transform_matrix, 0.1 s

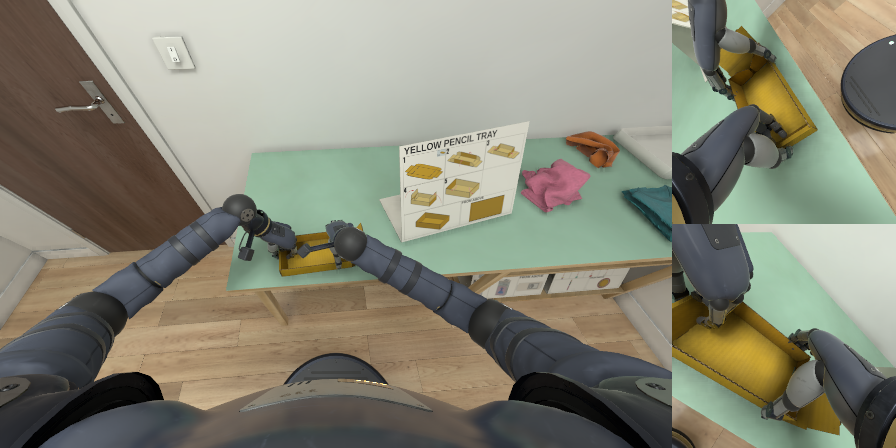R 480 4 35, 0 0 -100, 98 21 0, 96, tips 16 -12 122, 21 110 121, 4 108 125, -12 111 118, -28 105 101. L 457 168 26, -3 25 -97, -14 96 26, 2, tips 15 -41 124, 16 -72 125, 6 -44 74, -10 -40 66, -21 -39 59. Base. Head 0 55. Camera 121 0 674, 57 0 -82, 0 -100 0
right matrix: -0.208 0.978 0.003 0.480 0.978 0.208 0.001 0.004 0.001 0.003 -1.000 0.035; gripper: 0.096; thumb: 0.016 -0.012 0.122; index: 0.021 0.110 0.121; middle: 0.004 0.108 0.125; ring: -0.012 0.111 0.118; little: -0.028 0.105 0.101
left matrix: -0.989 -0.141 -0.033 0.457 -0.145 0.956 0.254 0.168 -0.004 0.256 -0.967 0.026; gripper: 0.002; thumb: 0.015 -0.041 0.124; index: 0.016 -0.072 0.125; middle: 0.006 -0.044 0.074; ring: -0.010 -0.040 0.066; little: -0.021 -0.039 0.059
base: 0.000 0.000 0.000
head: 0.000 0.960

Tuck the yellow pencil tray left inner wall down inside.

right matrix: -0.206 0.979 0.001 0.481 0.979 0.206 -0.001 0.004 -0.002 0.001 -1.000 0.032; gripper: 0.092; thumb: 0.014 0.001 0.123; index: 0.021 0.093 0.126; middle: 0.004 0.089 0.126; ring: -0.012 0.112 0.118; little: -0.028 0.105 0.102
left matrix: -0.989 -0.141 -0.034 0.457 -0.145 0.959 0.242 0.168 -0.002 0.244 -0.970 0.025; gripper: 0.000; thumb: 0.020 -0.074 0.105; index: 0.020 -0.037 0.112; middle: 0.006 -0.044 0.072; ring: -0.010 -0.040 0.063; little: -0.021 -0.039 0.057
head: -0.002 0.959
